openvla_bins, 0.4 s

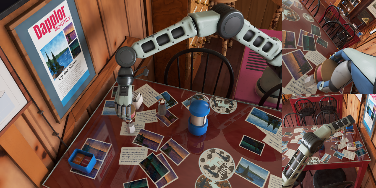R -47 69 995, 8 70 71, -14 71 -69, 50, tips 13 9 104, 18 71 105, 3 72 105, -11 68 102, -23 68 92. Camera 1649, -9 -70 -71

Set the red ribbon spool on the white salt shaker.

129 136 136 128 128 128 110 128 128 128 128 128 128 128 128 128 128 128 128 128 128 128
